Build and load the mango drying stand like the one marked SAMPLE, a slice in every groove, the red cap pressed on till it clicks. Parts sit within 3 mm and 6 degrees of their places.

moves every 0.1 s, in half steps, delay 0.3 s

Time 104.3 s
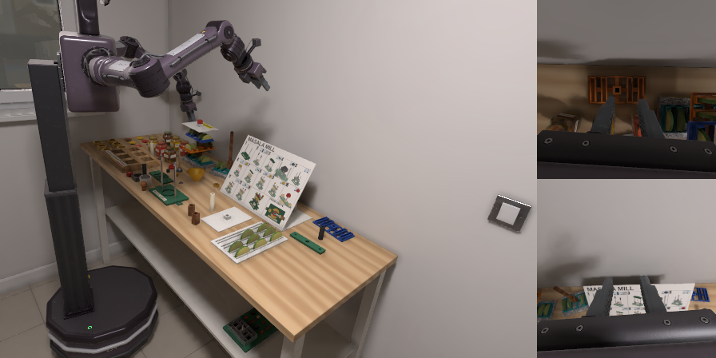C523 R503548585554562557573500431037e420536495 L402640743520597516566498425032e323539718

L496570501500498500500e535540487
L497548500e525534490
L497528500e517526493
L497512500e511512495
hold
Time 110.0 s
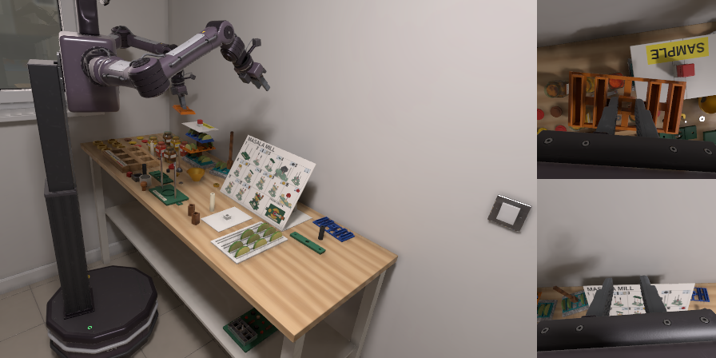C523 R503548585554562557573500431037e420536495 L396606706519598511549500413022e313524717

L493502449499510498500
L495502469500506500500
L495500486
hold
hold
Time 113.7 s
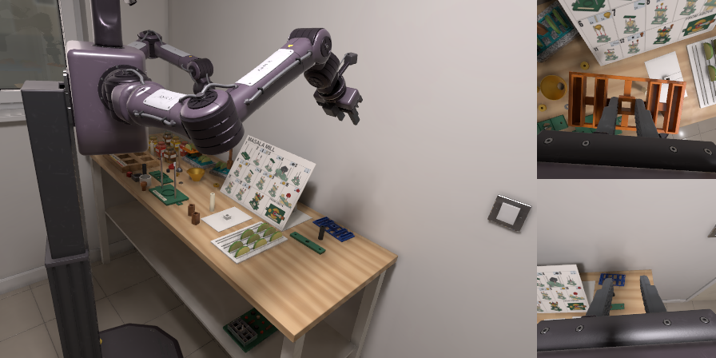C523 R566548478555562556572500430037e480536393 L459608580520598508536500407022e382522615

B502442500
B502444499
B502446499
B502449499
B502451499
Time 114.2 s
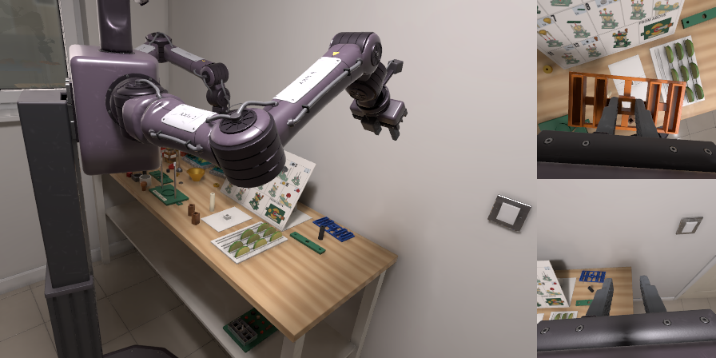C523 R583549449555562556572500430037e497536364 L476608551520598508536500407022e400522586

B502454499
B502457500
B502461499
B501464499
B501467500
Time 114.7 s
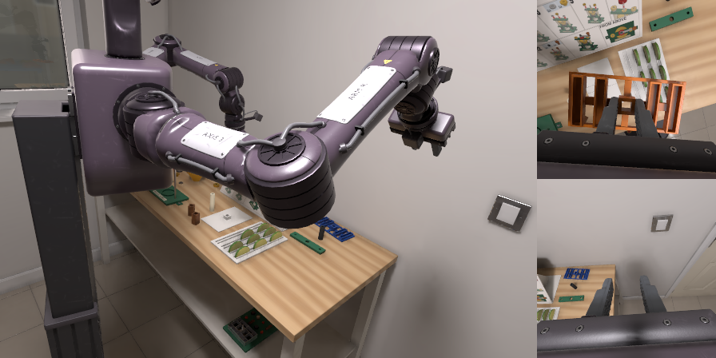C523 R599548423555562556571500430037e514536336 L492608525520598508535500406022e417522558

B501471500
B501475499
B501479499
B501483500
B500488500
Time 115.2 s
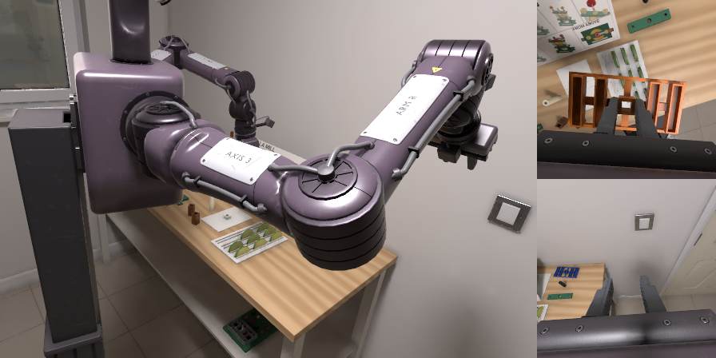C523 R606548409555562556571500430037e521536323 L500608511520598508535500406022e424522546

B500492500
B500496500
hold
hold
hold
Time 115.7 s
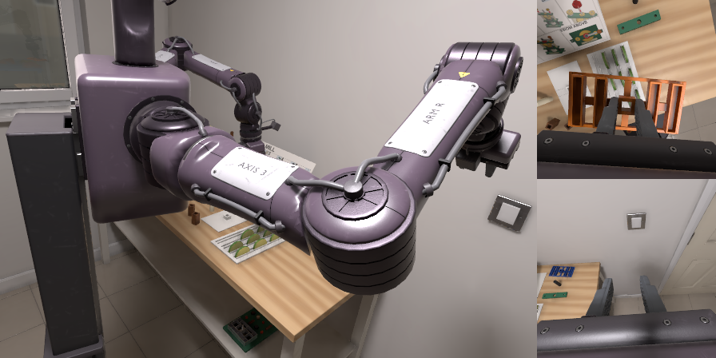C523 R610548402555562556571500430037e525536315 L504608505520598508535500406022e429522538

hold
hold
hold
hold
hold
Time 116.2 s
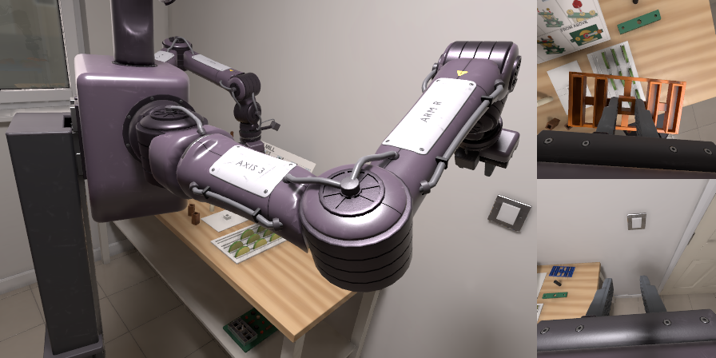C523 R610548403555562556571500430037e525536315 L504608505520598508535500406022e429522538

L497500500
L499506496500502500500
L504516488500504500500
L510534476500506500500
L516550464500508500500
L521564453499512498500
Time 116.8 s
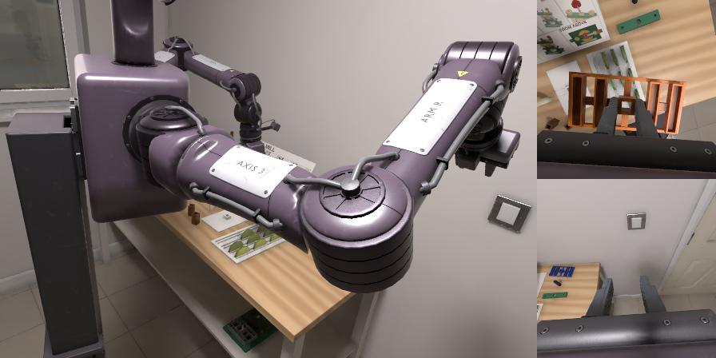C523 R610548403555562556571500430037e525536315 L504609505520598508534500406022e430522538

L524574448499514498500e567524484
L525578445500514497500
L524578444502516499500
L524578444500516500500
L525578445499514498500
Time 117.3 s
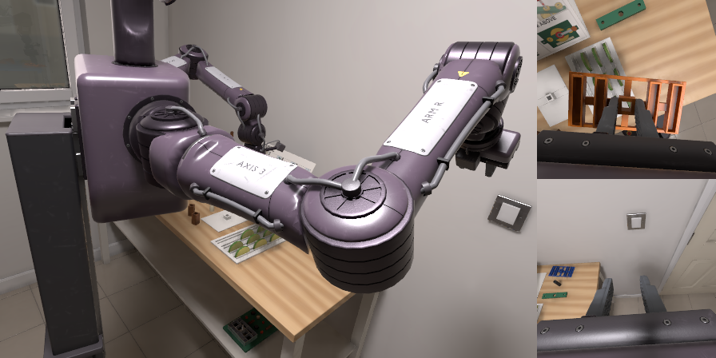C523 R610548403555562556571500430037e525536315 L509624494521598506526500403022e444527535

Re505500504 L523578447499514498500e562548463
Re505498504 L523578447499516498500e560548457
L525578445499516498500e555550453
L523578447499514498500
L520568452500512500500
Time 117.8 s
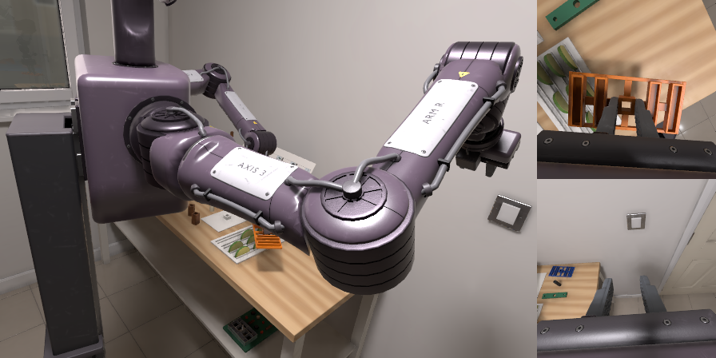C523 R610548403555562556571500430037e525536315 L517647479522598503512500401022e462540527

L515556460500510500500
L512536472499508498500
L506520484
L499508496500502500500
hold
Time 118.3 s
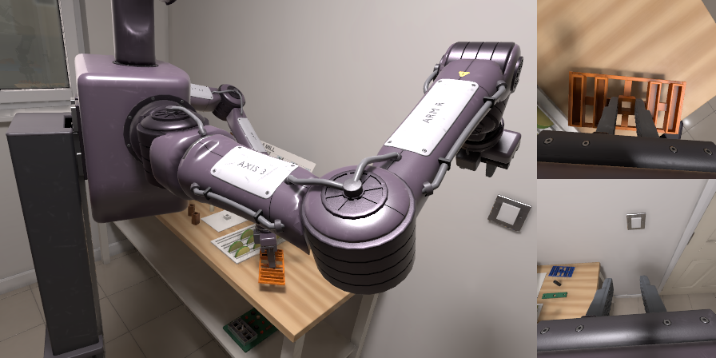C523 R610548402555562556571500430037e525536315 L524668464522598500498500400022e475555513

L498498501
hold
hold
L498504501
L500512503500500497500e506506491
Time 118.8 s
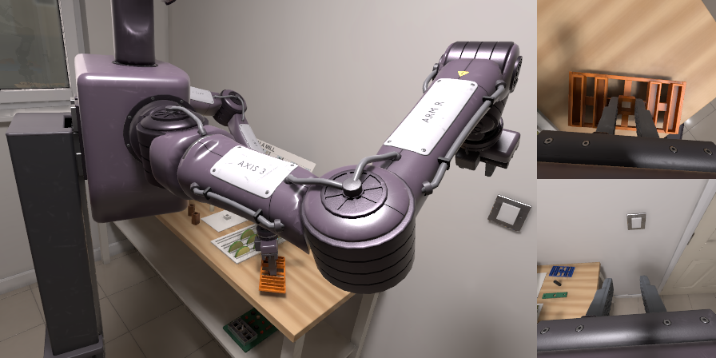C523 R610548403555562556571500430037e525536315 L525670463522598499497500400022e475556512

L500520503e508510487
L498524501
L497520500
L497512502500500500510
L498504501
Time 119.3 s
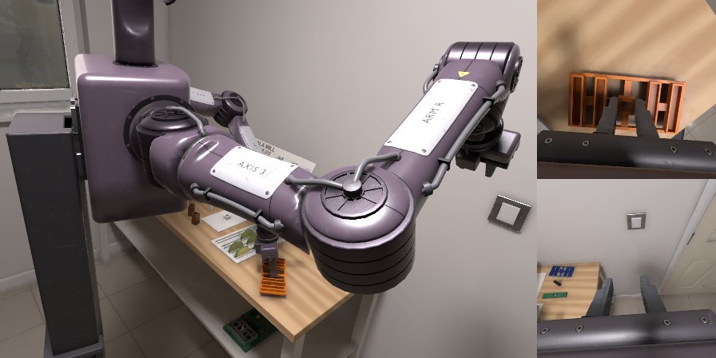C523 R610548403555562556571500430037e525536315 L525673463523597500497500400022e476557511

hold
hold
hold
hold
L497500502
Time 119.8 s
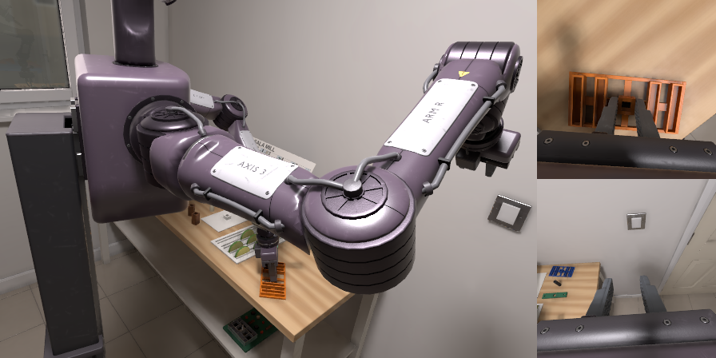C523 R610548403555562556571500430037e525536315 L525676463523597499497500400031e476559510

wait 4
L497488500
L497474500
L497458502500496497500
L495446503501492494500
L492452513503488493500e493472517
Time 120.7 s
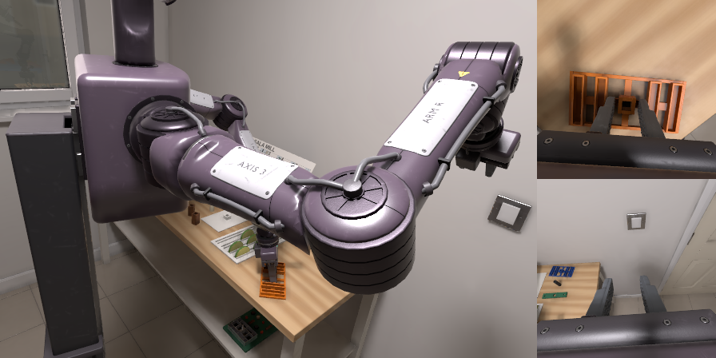C523 R610548403555562556571500430037e525536315 L525674463523597499497500400032e476558511

L488464528503482490485e485482520
L475478555506476488500e458502545
L464486577507472485500e439510556
L457492587506470484500e426514558
L456492590506470484500e418516554
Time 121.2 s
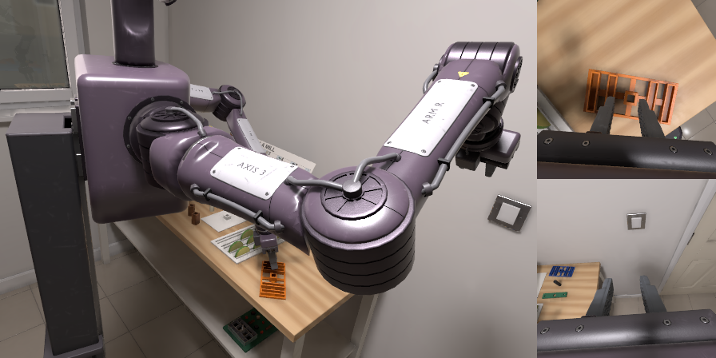C523 R610548402555562556571500430037e525536315 L524664466528596503506502400032e473552516

L456492590507470483500e422506546
L458492589507470483500e419504541
L458492586506470484500e412506535
L457490587506470484500e418498526
L459492583506472484500e426492521
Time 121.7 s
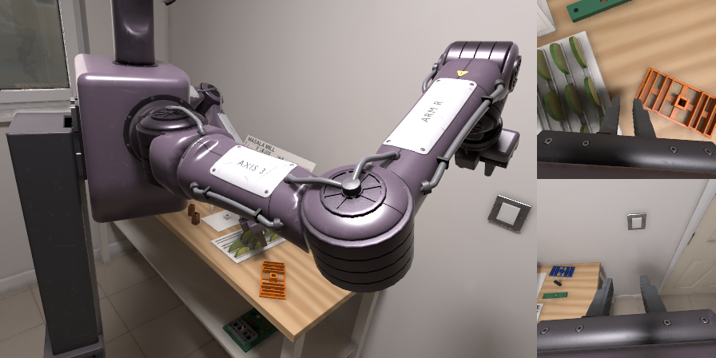C523 R610548403555562556571500430037e525536315 L514661489539590518534504406017e453555531

L464496577507474485500e432502514
L472510557505476487500
L481522536505480489500
L491524519504486492500
L496520505503490493500
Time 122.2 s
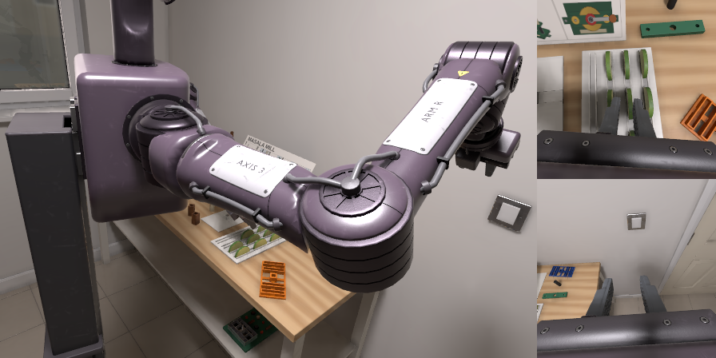C523 R610548403555562556571500430037e525536315 L503659512544583535559502419017e430555539

L500510500
hold
hold
hold
L496506498
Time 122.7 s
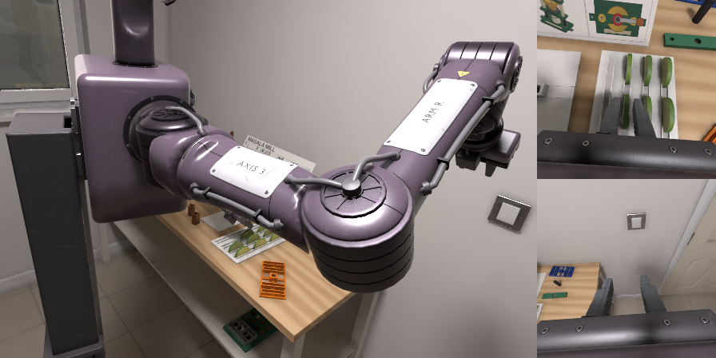C523 R610548403555562556571500430037e525536315 L502664517545578542569500427017e430558538

L496514498e500512497
L496524498e498522494
L496530498500502500500
L496526498
L497516500
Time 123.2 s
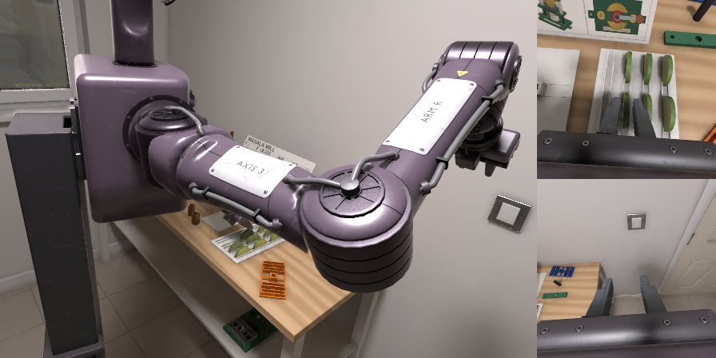C523 R610548403555562556571500430037e525536315 L501666517545579542569500427017e430559538

L497508500
hold
hold
L496498501500500500490
hold
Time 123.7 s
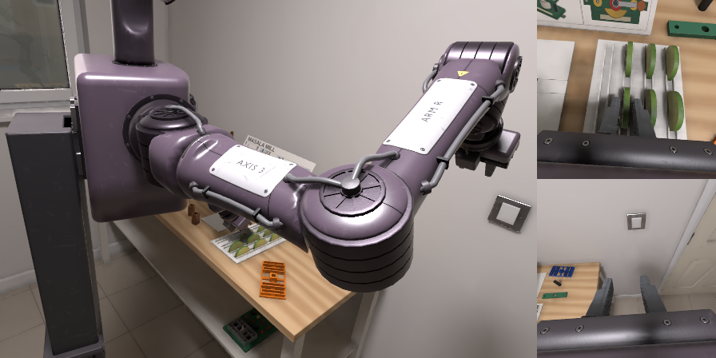C523 R610548403555562556571500430037e525536315 L501672516545579542568500427017e431563537

hold
hold
hold
hold
L498488501
L498474501
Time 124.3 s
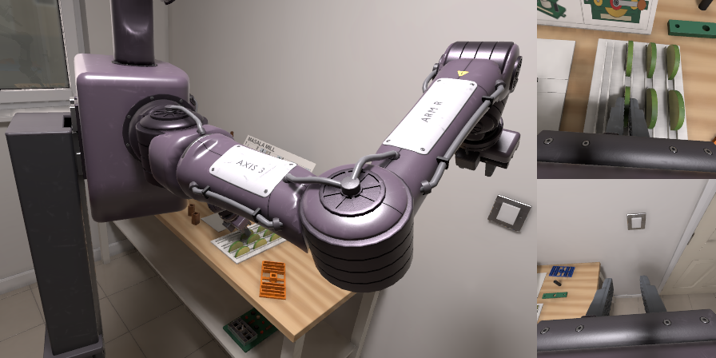C523 R610548403555562556571500430037e525536315 L501672516545579542568500427006e431563537

L497454500
L499438498500502500500
L499438496500508500500e475470510
L502450489500512500500
L512470469500518500500
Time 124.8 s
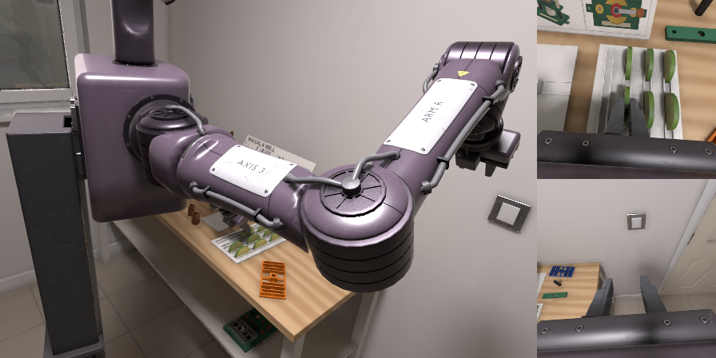C523 R610548403555562556571500430037e525536315 L501665516545579542568500427006e426559539

L521490446500524500500
L530502422500528500500e551508493
L534510407500530500500e567516487
L537512400500532500500e570520482
L535514397500534500500e570520477
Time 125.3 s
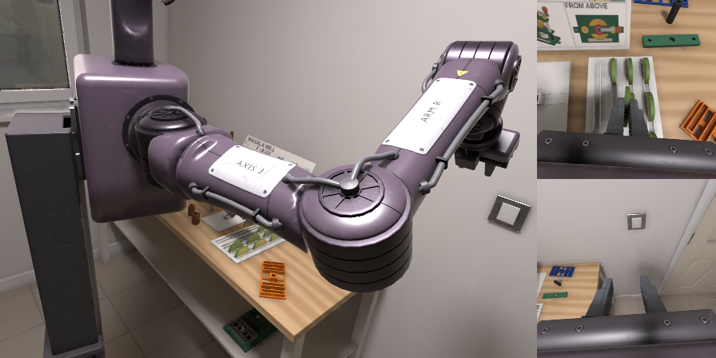C523 R610548403555562556571500430037e525536315 L504656508551579534555500416006e429556539

L536512398499534498500e568522471
L534512400500534500500e568520468
L534512400500534500500e568520464
L534510402499532498500e563518460
L529510413499528498500e552516463
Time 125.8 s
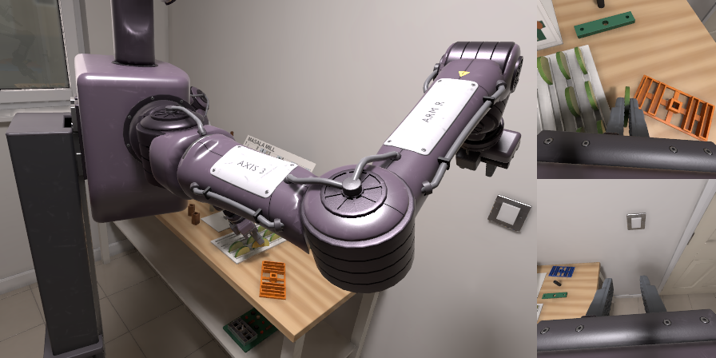C523 R610548403555562556571500430037e525536315 L514659483559579518529500404006e444561534

L524508427500524500500e543514467
L516504450500518500500e530508476
L508502470500510500500
L501502487500504500500
hold
